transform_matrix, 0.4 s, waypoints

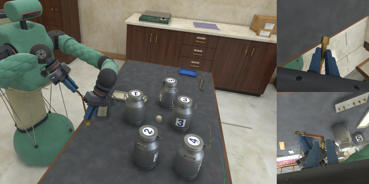R 731 -285 1044, 55 26 -79, -40 92 2, 16. L 839 -330 950, -25 -42 -87, -29 -83 48, 11. Base. Camera 1339 -890 1563, -35 77 -54, 89 45 7
right matrix: -0.729 -0.402 0.554 0.731 -0.308 0.915 0.260 -0.285 -0.611 0.019 -0.791 1.044; gripper: 0.016
left matrix: 0.925 -0.289 -0.248 0.839 -0.372 -0.828 -0.420 -0.330 -0.084 0.481 -0.873 0.950; gripper: 0.011
base: 0.000 0.000 0.000

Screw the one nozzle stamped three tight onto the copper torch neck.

right matrix: -0.731 -0.401 0.552 0.732 -0.307 0.916 0.259 -0.284 -0.610 0.020 -0.792 1.045; gripper: 0.000
left matrix: 0.925 -0.288 -0.249 0.840 -0.371 -0.828 -0.420 -0.330 -0.085 0.481 -0.873 0.950; gripper: 0.000
